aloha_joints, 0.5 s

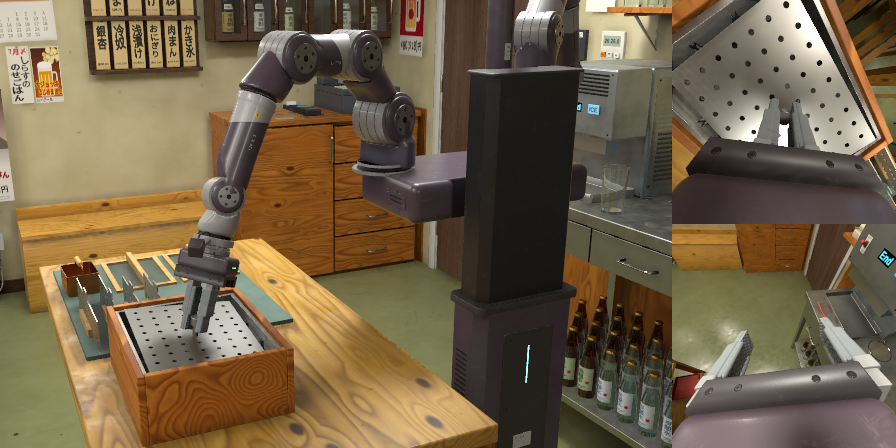R joints 59 3 22 132 122 46 6, 370 -445 1181, 84 -22 -50, -11 -96 24, 94. L joints 109 36 40 76 -24 7 -132, -113 650 941, -16 32 -93, 72 68 11, 17. Torso joints 819. Base. Camera -1310 957 1464, 87 -42 -28, -43 -90 0
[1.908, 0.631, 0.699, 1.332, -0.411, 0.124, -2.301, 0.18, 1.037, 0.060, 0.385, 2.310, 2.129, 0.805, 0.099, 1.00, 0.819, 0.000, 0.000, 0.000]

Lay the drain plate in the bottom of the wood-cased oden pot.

[1.861, 0.629, 0.781, 1.193, -0.571, 0.275, -2.139, 0.00, 1.038, 0.062, 0.385, 2.308, 2.128, 0.806, 0.099, 1.00, 0.819, 0.000, 0.000, 0.000]
